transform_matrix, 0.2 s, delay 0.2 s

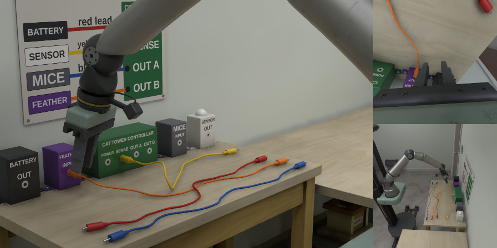R 659 201 81, 24 10 -97, -37 93 0, 26. Base. Camera -251 847 419, 68 -70 -23, -72 -70 0
matrix: -0.896 -0.372 0.243 0.659 -0.360 0.928 0.096 0.201 -0.261 -0.001 -0.965 0.081; gripper: 0.026
base: 0.000 0.000 0.000

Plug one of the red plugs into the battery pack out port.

matrix: -0.512 -0.845 0.152 0.573 -0.809 0.534 0.246 0.246 -0.289 0.003 -0.957 0.081
